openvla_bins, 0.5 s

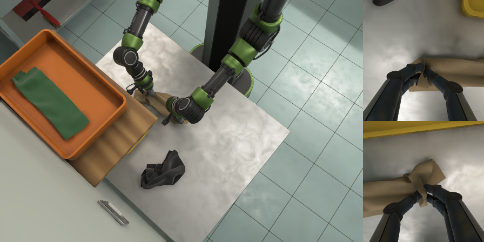R -151 -128 1375, 0 28 96, -75 -63 19, 0, tips 0 -8 146, 12 8 147, -12 7 148. L -20 -19 1342, 0 28 96, -75 -63 19, 0, tips 0 9 147, 12 -7 148, -12 -8 147. Base. Camera 2141, 0 -28 -96

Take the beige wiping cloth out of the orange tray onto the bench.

124 139 127 128 128 128 0 128 128 128 128 128 128 128 128 128 124 139 127 128 128 128 0 128 128 128 128 128 128 128 128 128 128 128 128
